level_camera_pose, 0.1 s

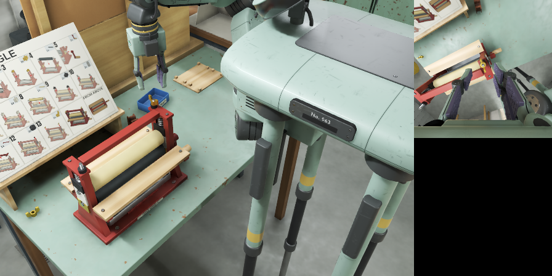R -148 596 884, 0 100 1, 92 0 40, 45. Base. Camera 928, 0 67 74, 100 0 0
R463649471500600501592500540045 B500500500

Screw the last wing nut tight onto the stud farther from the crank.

B498503500
